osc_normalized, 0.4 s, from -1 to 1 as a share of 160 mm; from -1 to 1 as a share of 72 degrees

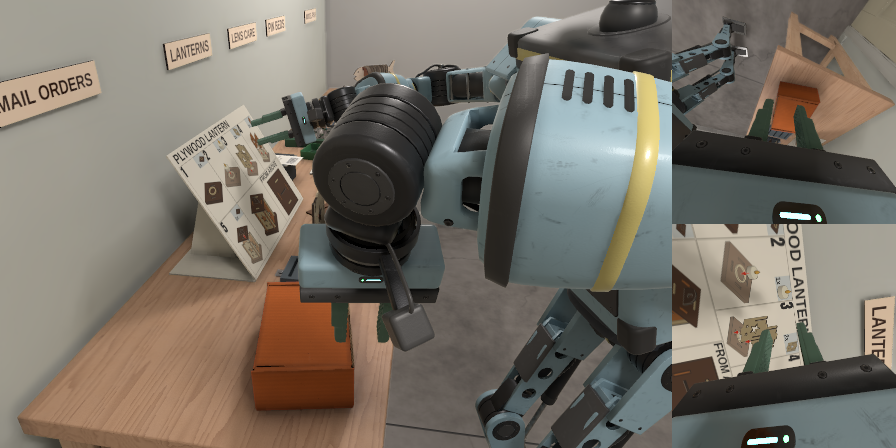R 597 -428 240, 97 4 -25, 25 -1 97, 35. L 489 317 253, -2 -33 -94, 99 -12 2, 30. Base. Camera 558 679 549, -11 -89 -45, -99 13 -1

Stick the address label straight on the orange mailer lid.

[0.000, 0.000, 0.000, 0.000, 0.000, 0.000, 0.37, 0.000, 0.000, 0.000, 0.000, 0.000, 0.000, 0.46, 0.011, -0.024, -0.118]
